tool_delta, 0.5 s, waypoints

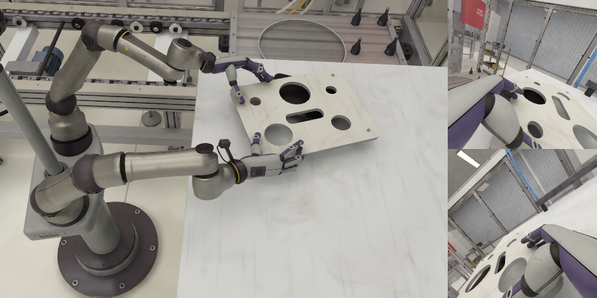R 176 850 634, 38 28 88, 93 -10 -36, 105, tips 18 -7 137, 28 115 137, 6 116 138, -19 126 130. L 120 848 835, 62 55 -56, -71 10 -70, 106, tips 17 7 137, 28 -115 137, 6 -116 138, -17 -114 134. Camera 926, 2 81 58, 100 -3 0

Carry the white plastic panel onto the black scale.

R524470594513502495499t488501498i500500500m500500500r504454506 L471452473498501503500t500504499m500500500r503529503
